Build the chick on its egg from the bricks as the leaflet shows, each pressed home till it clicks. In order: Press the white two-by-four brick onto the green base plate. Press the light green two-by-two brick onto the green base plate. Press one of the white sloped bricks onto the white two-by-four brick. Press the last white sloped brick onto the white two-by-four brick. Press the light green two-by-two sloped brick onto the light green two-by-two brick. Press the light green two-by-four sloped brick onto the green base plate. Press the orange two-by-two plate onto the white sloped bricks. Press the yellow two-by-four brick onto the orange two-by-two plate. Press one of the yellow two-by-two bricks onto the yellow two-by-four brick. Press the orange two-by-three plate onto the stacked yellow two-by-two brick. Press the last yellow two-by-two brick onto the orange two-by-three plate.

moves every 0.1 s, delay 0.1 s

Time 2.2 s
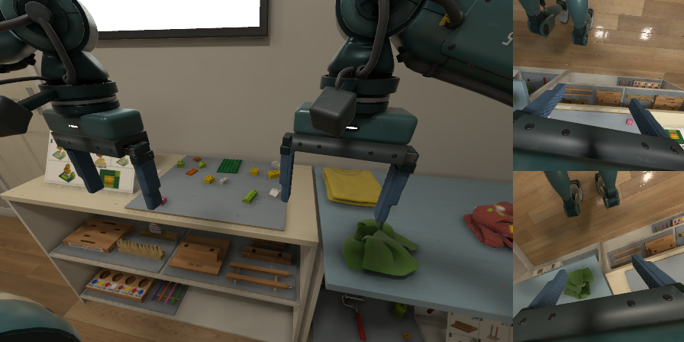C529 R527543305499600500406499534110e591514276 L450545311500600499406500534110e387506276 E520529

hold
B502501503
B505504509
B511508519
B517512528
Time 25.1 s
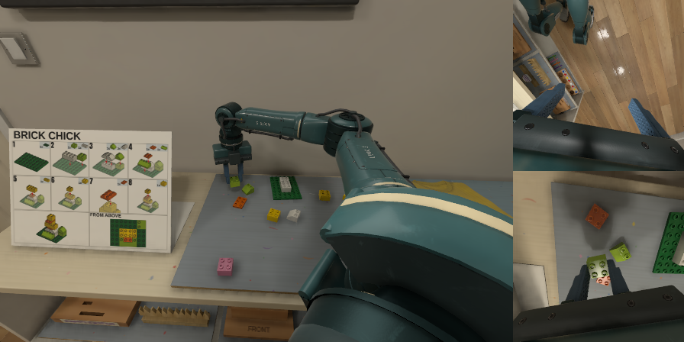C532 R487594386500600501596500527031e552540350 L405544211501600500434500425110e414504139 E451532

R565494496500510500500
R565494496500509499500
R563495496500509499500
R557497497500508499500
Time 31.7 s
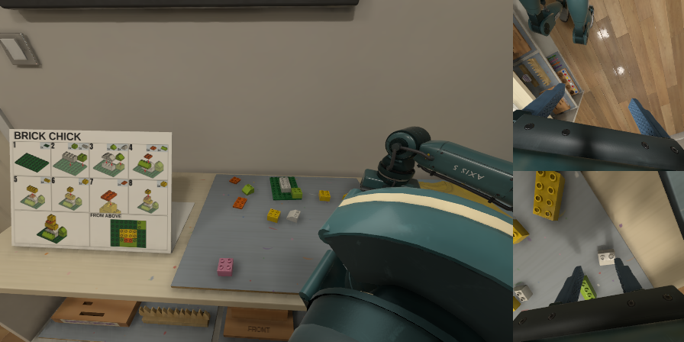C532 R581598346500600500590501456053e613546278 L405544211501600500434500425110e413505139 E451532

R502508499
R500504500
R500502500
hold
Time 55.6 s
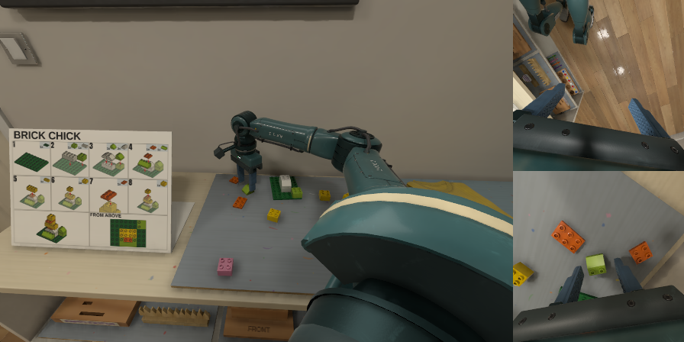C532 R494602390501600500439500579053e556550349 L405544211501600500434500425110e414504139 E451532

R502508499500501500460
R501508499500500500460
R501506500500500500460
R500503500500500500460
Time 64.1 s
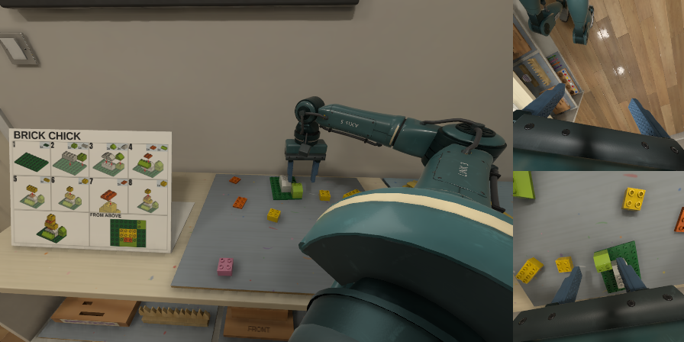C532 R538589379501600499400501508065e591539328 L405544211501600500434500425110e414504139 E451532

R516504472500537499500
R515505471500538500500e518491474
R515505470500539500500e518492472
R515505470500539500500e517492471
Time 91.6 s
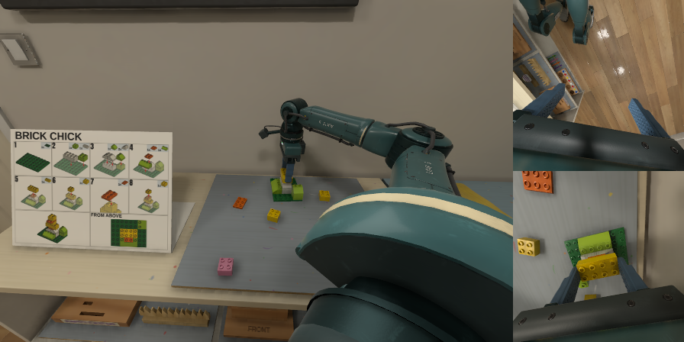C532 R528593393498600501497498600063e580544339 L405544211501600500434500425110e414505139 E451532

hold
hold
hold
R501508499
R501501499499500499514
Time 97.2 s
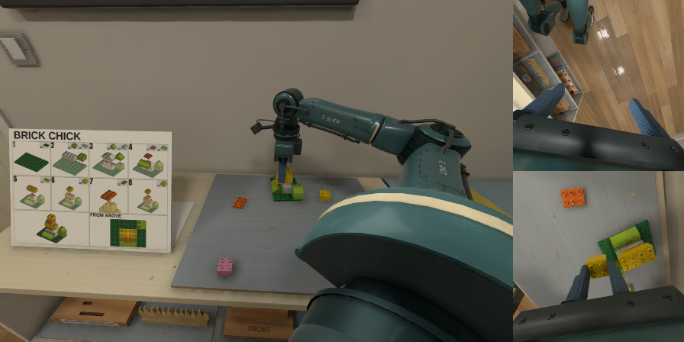C532 R522581378499600500514500599030e582542336 L405544211501600500434500425110e413505139 E451532

R512478535501488499500e482503513
R508500522501494499500
R504520511
R502529504
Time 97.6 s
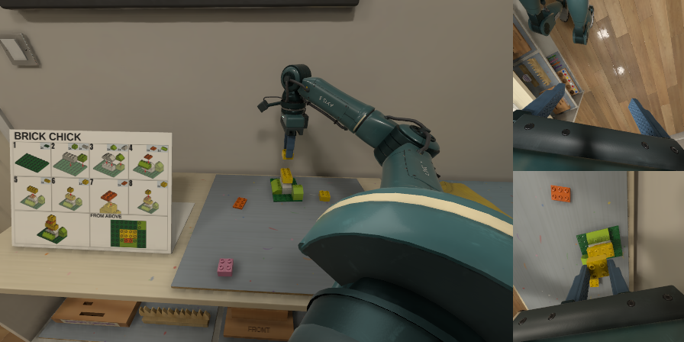C532 R527573392499600500496500600030e575544341 L405545211501600500434500425110e413505138 E451532

R500526501
R499518500
R499511500
R500505500
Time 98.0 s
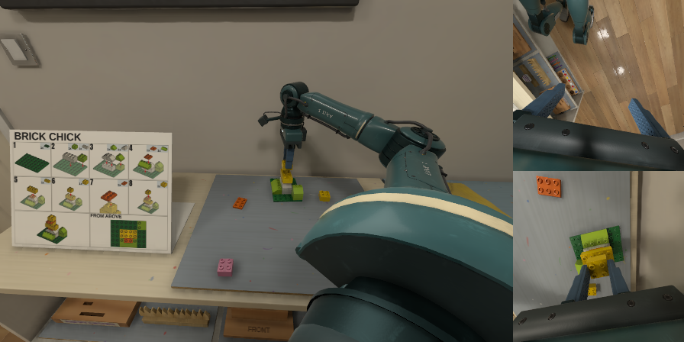C532 R528583393500600501496499600030e577544339 L405545211501600500434500425110e413505138 E451532

hold
hold
hold
R500502499
R500504498
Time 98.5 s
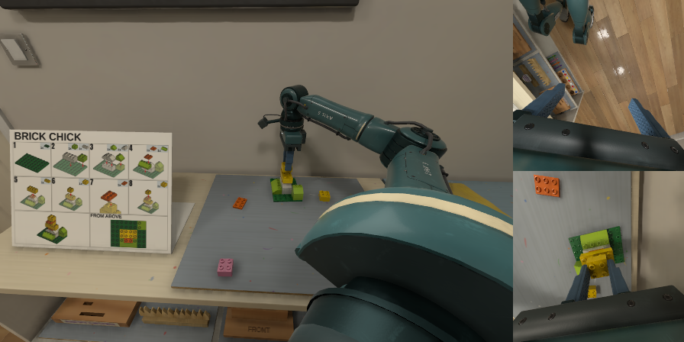C532 R528584393500600501496499600030e578544339 L405545211501600500434500425110e413505138 E451532

R501505498500499500500
R501504499
R501503500
R500503500
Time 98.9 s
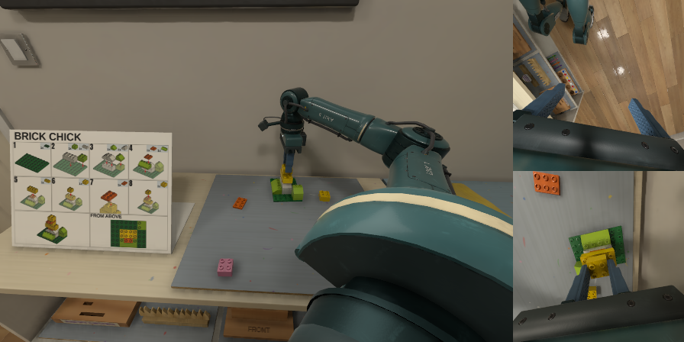C532 R528586392500600501496499600030e579544339 L405545211501600500434500425110e413505138 E451532

R500504500
R500504500
R500506500
R500508500
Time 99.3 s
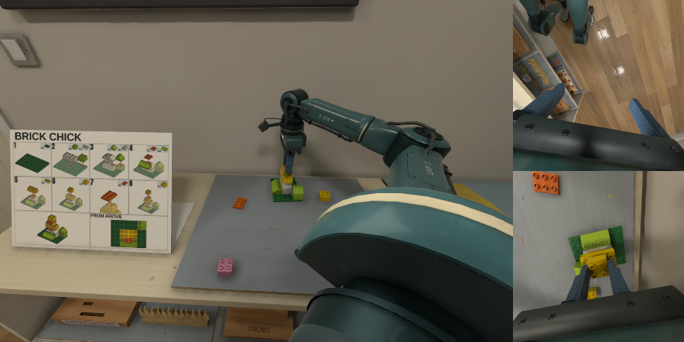C532 R528587393499600501496499600030e579544339 L405545211501600500434500425110e413505139 E451532

R500510500
R500512500
R500514500
R500516500
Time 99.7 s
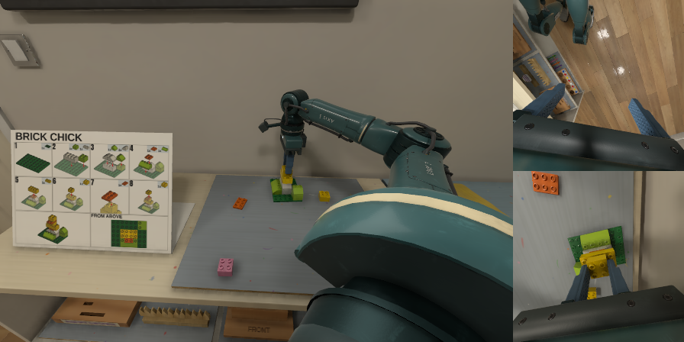C532 R528587393499600502496498600031e579544339 L405545211501600500434500425110e413505139 E451532

R500502501500500500500
R500501501499500500500
hold
R500501499
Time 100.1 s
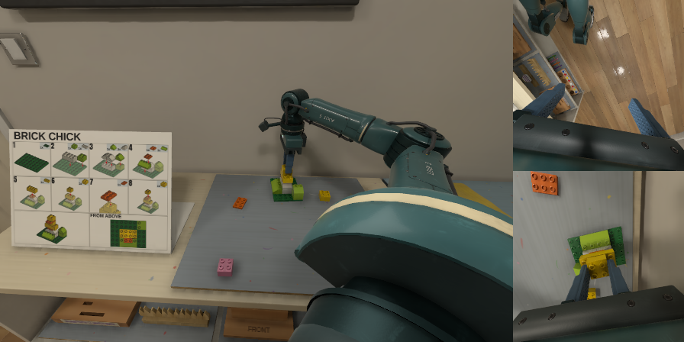C532 R528587393499600501496499600031e579544338 L405545211501600500434500425110e413505138 E451532

L500500500
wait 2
R500502499499500499500
R500503499
R500505499
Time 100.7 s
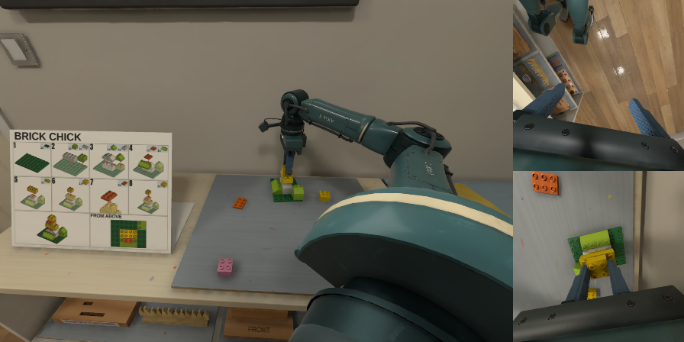C532 R528587393499600501496499600031e579544338 L405545211501600500434500425110e413505139 E451532

R500506500
R500508500
R500510500
R500510499
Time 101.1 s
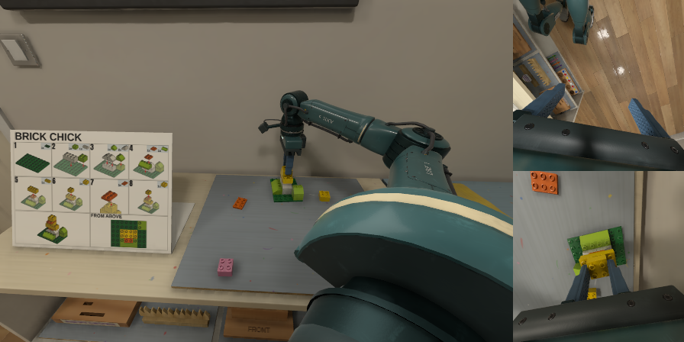C532 R528588393500600501496499600031e579544339 L405545211501600500434500425110e413505139 E451532

R500511499
R500512500
R500514500
R500516500
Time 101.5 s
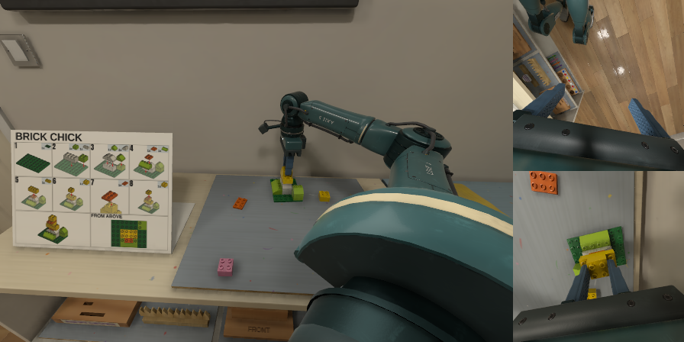C532 R528588393499600502496498600031e579544339 L405545211501600500434500425110e413505139 E451532

R500518500
hold
R500517500
R500516499499500499500
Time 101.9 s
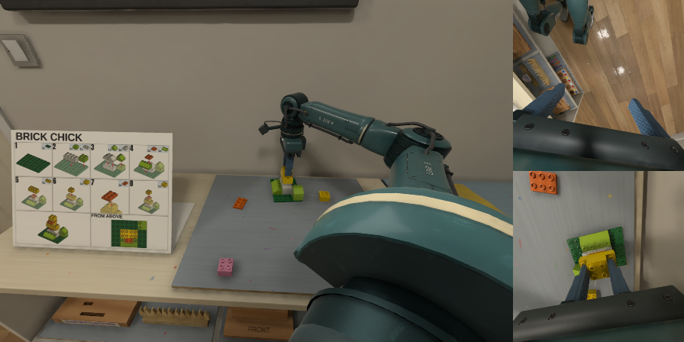C532 R528589393499600501496499600031e579544339 L405545211501600500434500425110e413505139 E451532

hold
hold
R500511500
R500503500498500499515
R500500500
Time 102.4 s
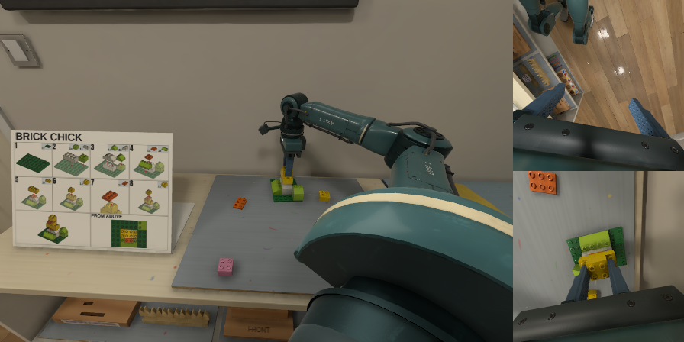C532 R528589393499600502496498600031e579544339 L405545211501600500434500425110e413505139 E451532

R500497500
hold
hold
hold
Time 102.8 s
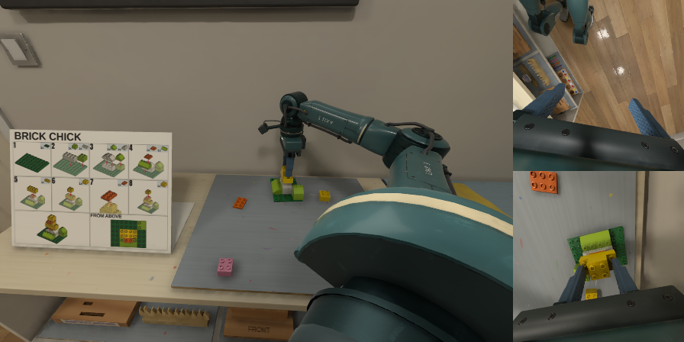C532 R528588392500600500496500600046e579544339 L405545211501600500434500425110e413505139 E451532

R500493500
R500485500
R500475500
R497471499500499500508
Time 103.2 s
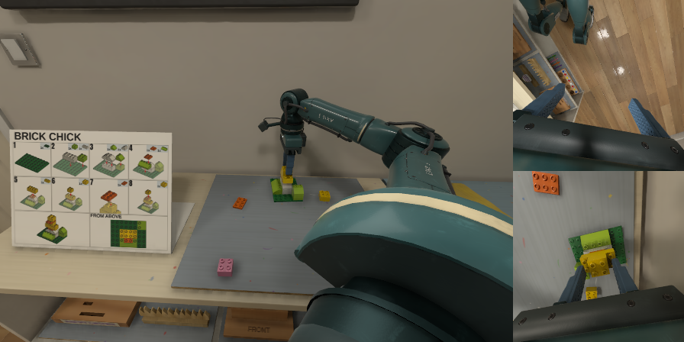C532 R528585392500600500496500600046e578544339 L405545211501600500434500425110e413505139 E451532

R489480496500492500500
R480495491500483500500
R470509487500473500500
R463518484500465500500
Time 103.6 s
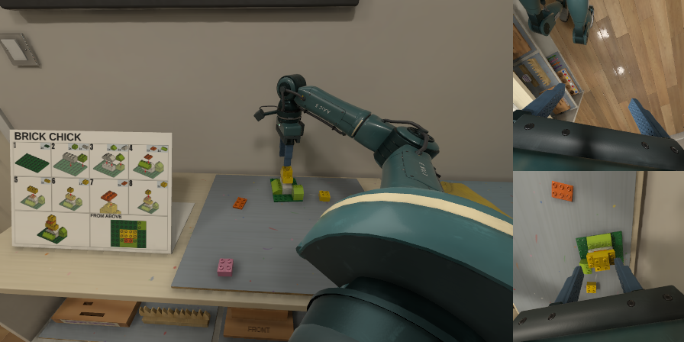C532 R524578391499600500485500599054e575545341 L405545211501600500434500425110e413505138 E451532

R460522482500461500500
R459523482500460500500
R459523482500460500500
R459523482500460500500
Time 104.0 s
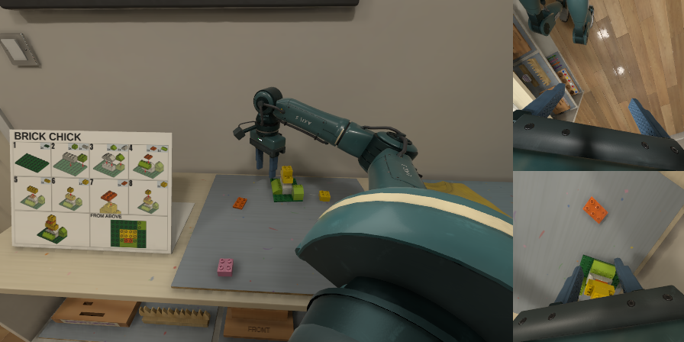C532 R507586384500600500436500577054e568549344 L405545211501600500434500425110e413505139 E451532

R463521484500465500500
R468521486500472500500
R477521489500483500500
R486519493
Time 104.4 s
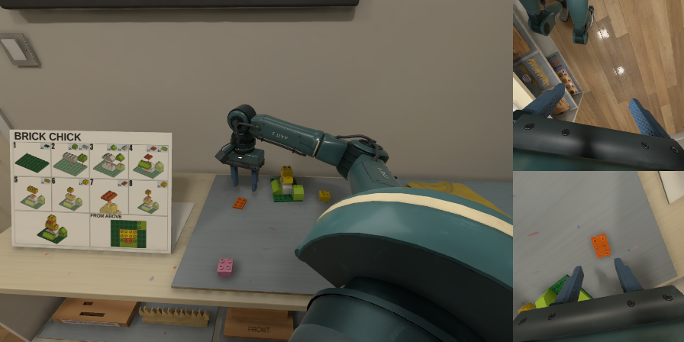C532 R492595377501600500407501536054e558555347 L405545211501600500434500425110e413505138 E451532

R494515497
R498510500
R500505500
hold
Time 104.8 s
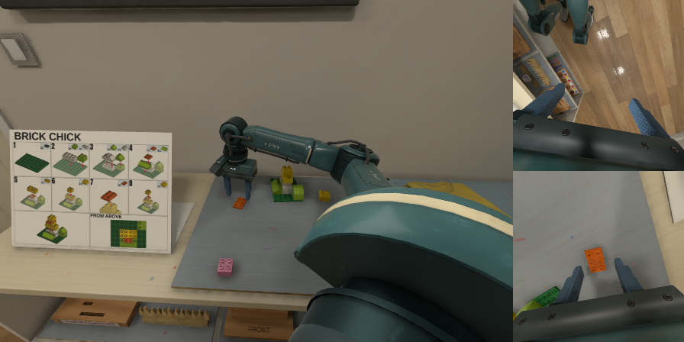C532 R488602375501600500405501530054e556557347 L405545211501600500434500425110e413505138 E451532

R500500500
hold
R500500500
R502502499
R503506498
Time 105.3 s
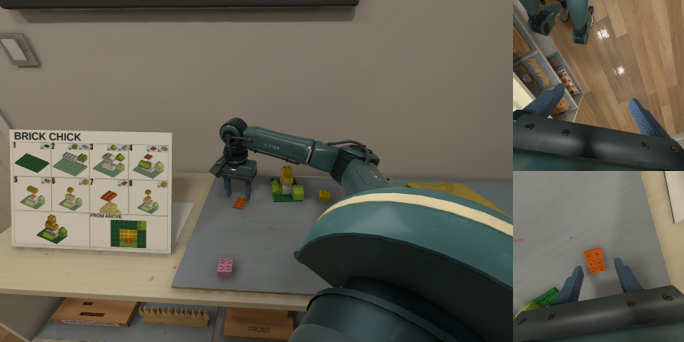C532 R488602375500600500405500531054e556557347 L405545211501600500434500425110e413505138 E451532

R503509498
R501511499500501501460
R501511500500501500460
R500509500500500500460
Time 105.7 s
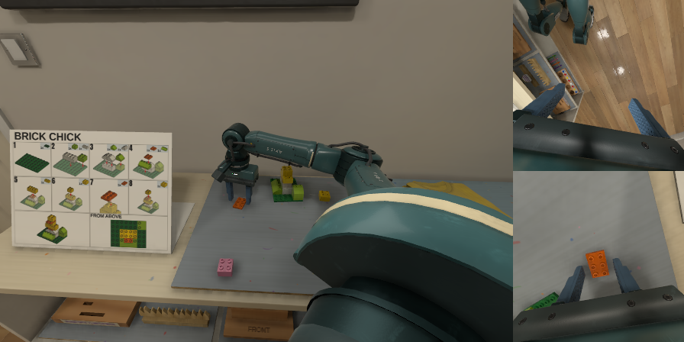C532 R489606374500600500405500531045e558558347 L405545211501600500434500425110e413505138 E451532

R500505500500500500460
hold
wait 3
R500495500
R502488501500501500500e502492501
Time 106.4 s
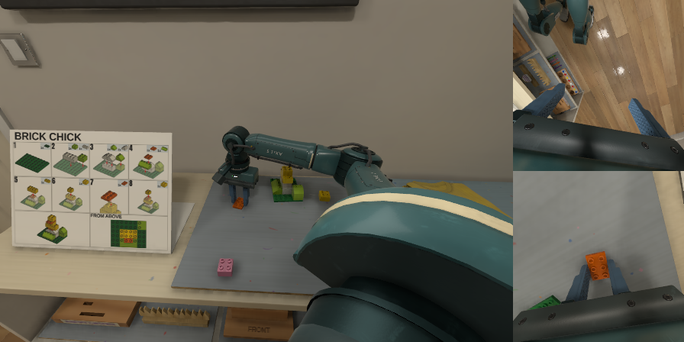C532 R489607375500600500405500531031e558558347 L405545211501600500434500425110e413505139 E451532

R509477505500507500500
R519470509500516500500
R529467514500526500500
R534468517500534500500
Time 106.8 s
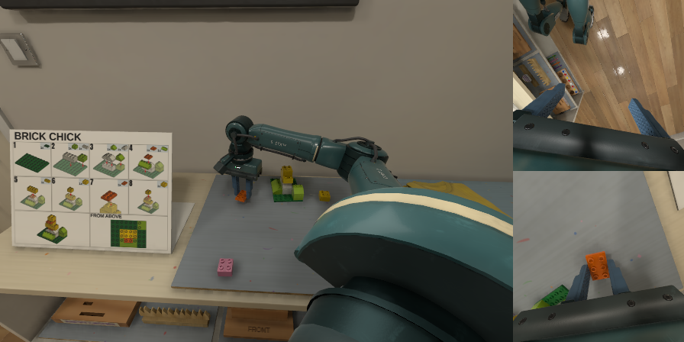C532 R493599376500600500409500542031e561554347 L405545211501600500434500425110e413505139 E451532

R536470518500538500500
R537470519500539500500
R537469519500538500500
R536470519500537500500
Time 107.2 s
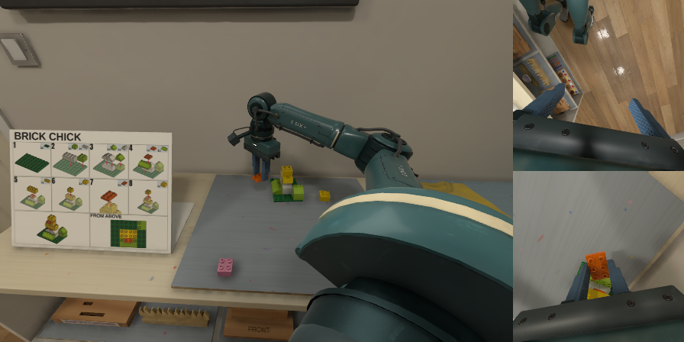C532 R507586384499600500442499582031e569549344 L405545211501600500434500425110e413505138 E451532

R532474517500534500500
R528481514500528500500
R523492511500518500500
R517503508500508500500
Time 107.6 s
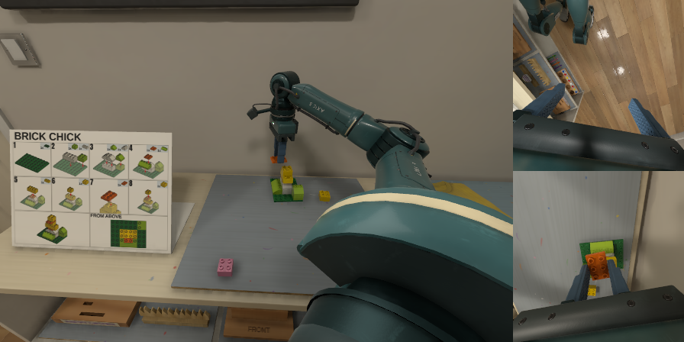C532 R521575391499600500488499599031e573545342 L405545211501600500434500425110e413505138 E451532

R509513505500503500500
R503518502
R500516500
R500511499
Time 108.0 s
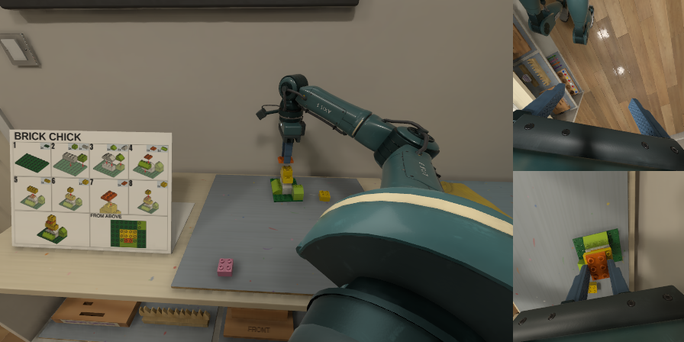C532 R526579393499600501496499600031e576545340 L405545211501600500434500425110e413505138 E451532

hold
hold
hold
R499501500
R499504500
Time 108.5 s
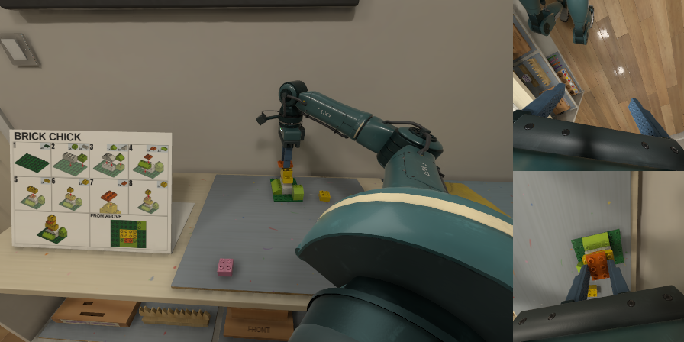C532 R526581393499600501496499600031e577545340 L405545211501600500434500425110e413505138 E451532

R500506499
R501505499
R501503499
R500502500
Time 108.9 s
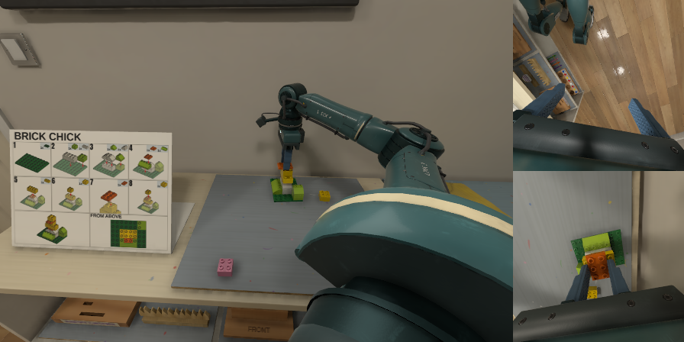C532 R526583392499600501496499600031e577545339 L405545211501600500434500425110e413505138 E451532

R500503500
R500504500
R500505500
R500507500
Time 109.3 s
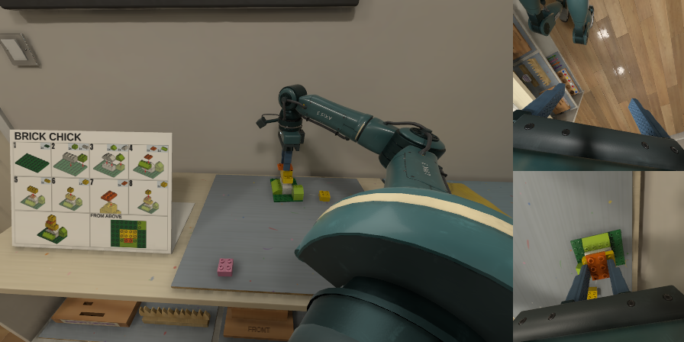C532 R526584392499600501496499600031e578545339 L405545211501600500434500425110e413505139 E451532

R500508500
R500510500
R500510500
R501511500
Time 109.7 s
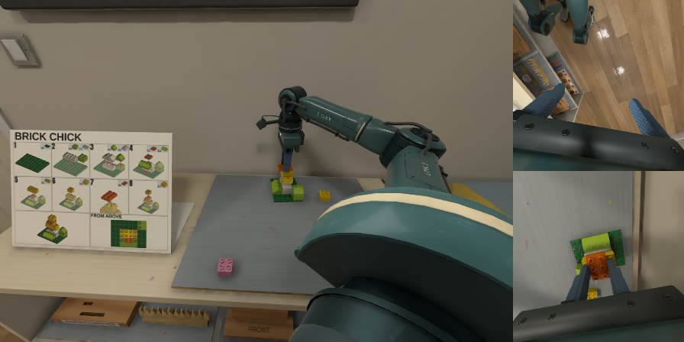C532 R526585393499600501496499600031e578545339 L405545211501600500434500425110e413505139 E451532

R501512500
R501514500
R500515500
hold
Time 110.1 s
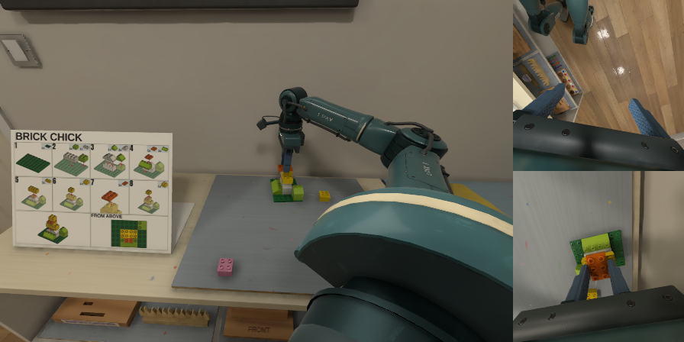C532 R526585393498600502496498600031e578545339 L405545211501600500434500425110e413505139 E451532

R500502501499500500500
hold
hold
hold
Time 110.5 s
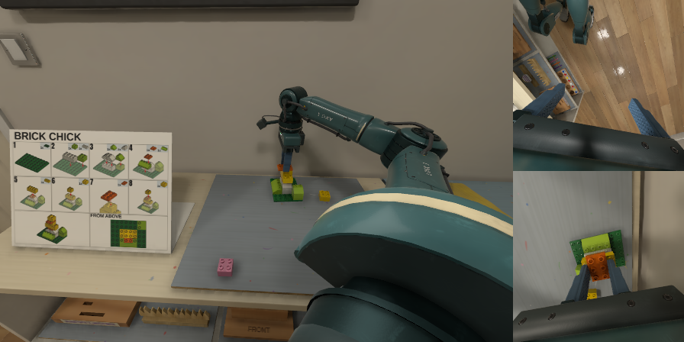C532 R526585393498600501496499600031e578544339 L405545211501600500434500425110e413505138 E451532

hold
hold
R501501499499499499515
R501501499499499499514
hold
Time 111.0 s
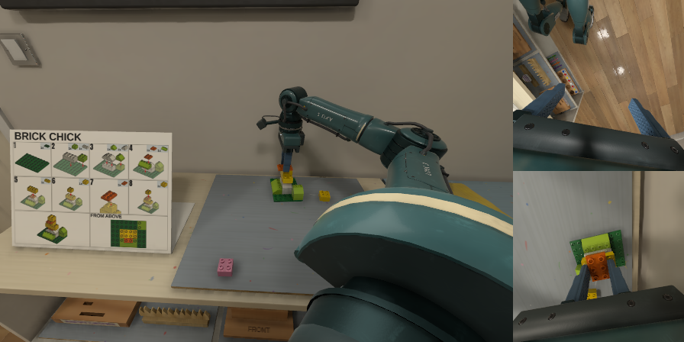C532 R526585393498600501496499600031e578545339 L405545211501600500434500425110e413505139 E451532

hold
hold
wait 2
R500493500
R500484500
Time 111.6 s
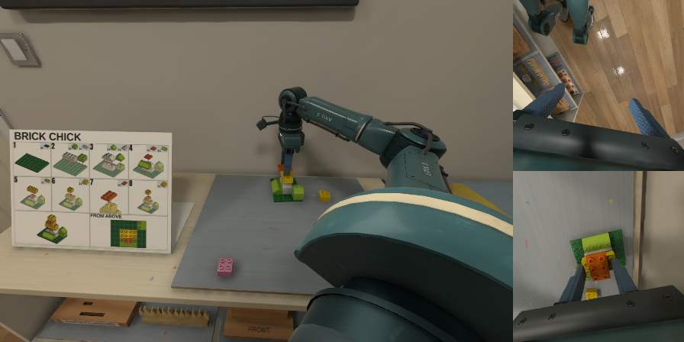C532 R526585392499600501495499600045e578545339 L405545211501600500434500425110e413505138 E451532

R500472500
R501466500500500500509
R507474498500501500500
R516490495500503499500
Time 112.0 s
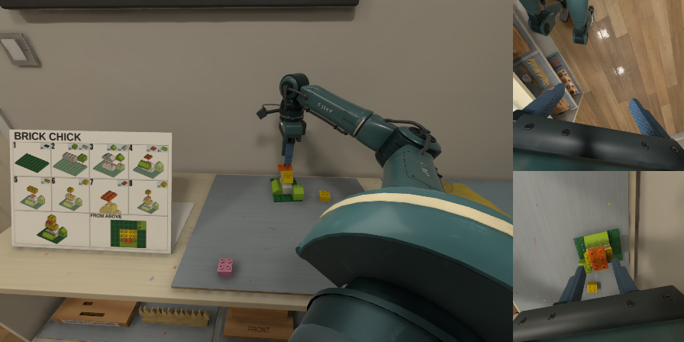C532 R526575392498600501495499600050e576544340 L405545211501600500434500425110e413505138 E451532

R529511492499505499500
R538528489499507499500
R545539487499509500500
R547541486500509500500
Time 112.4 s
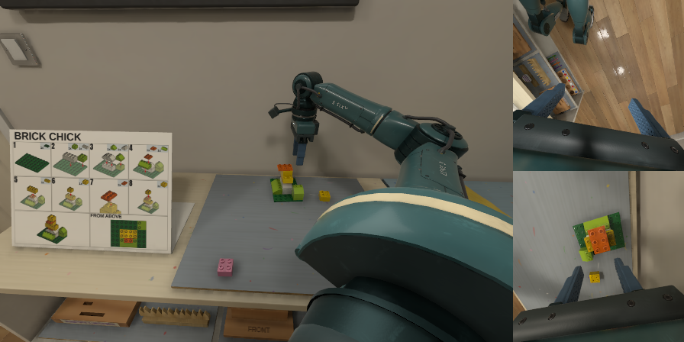C532 R537578389500600500502500600054e585540334 L405545211501600500434500425110e413505138 E451532

R543539487500508500500
R536536489500506500500e516488479
R524529493
R513522496500501500500
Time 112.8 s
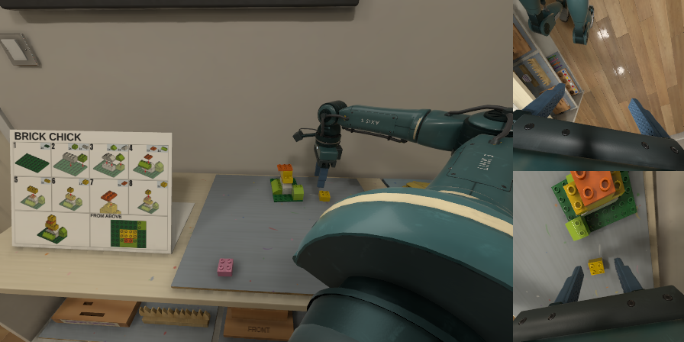C532 R555594384500600500513500599054e596531322 L405545211501600500434500425110e413505139 E451532

R505515498
R501510499
R500505500
hold
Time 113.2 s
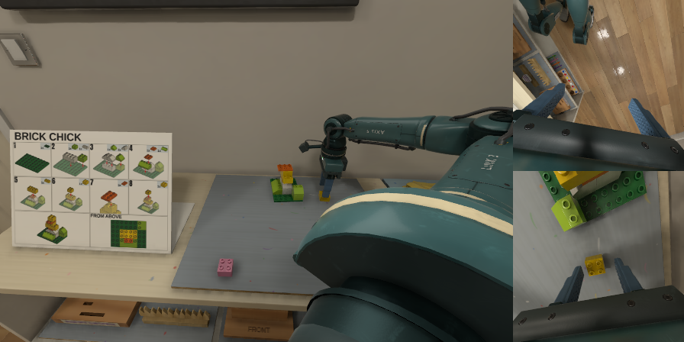C532 R558601383500600500514500599054e596531320 L405545211501600500434500425110e413505138 E451532

hold
hold
R501502497
R502504495
R502505495
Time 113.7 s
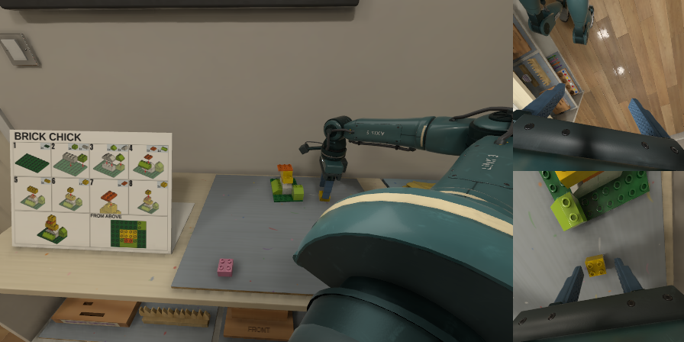C532 R559602382500600500514500599054e597531320 L405545211501600500434500425110e413505138 E451532

R501506497500500500460
R501507499500500500460
R500505500500500500460
R500503500500500500460
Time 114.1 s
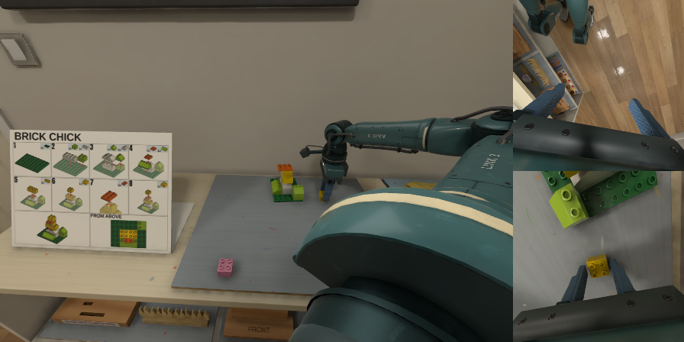C532 R559605381500600500514500599035e597530320 L405545211501600500434500425110e413505138 E451532

hold
hold
R500495500
R499488500
R493477503500499500500
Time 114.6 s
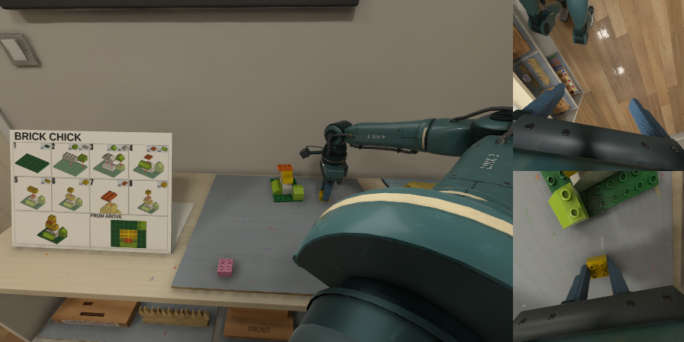C532 R559605381500600500514500599030e597530320 L405545211501600500434500425110e413505138 E451532

R484467506500498500500
R474460510500496500500
R467456513500494500500
R463455514500493500500
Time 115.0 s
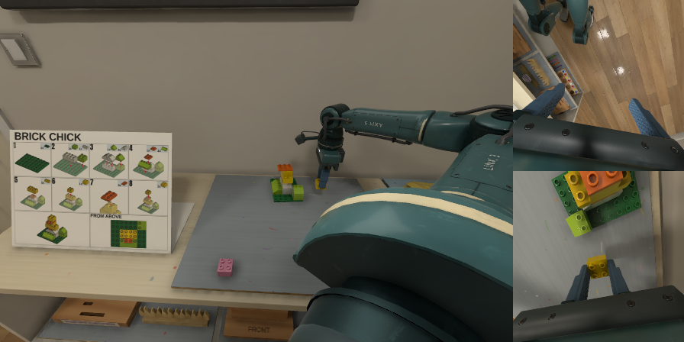C532 R553592383500600500511500599030e595531322 L405545211501600500434500425110e413505139 E451532

R462455514500492501500
R463457514500493501500
R465461513501494500500
R470474511501495500500e465515525
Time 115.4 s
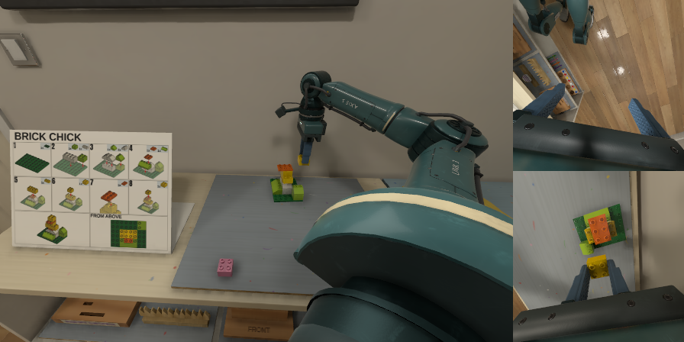C532 R537573389499600500501500600030e584540334 L405545211501600500434500425110e413505139 E451532

R477489508e476503515 Le500499500
R488509505500499500500e493499505
R496523502e505501497
R500527500e509500495
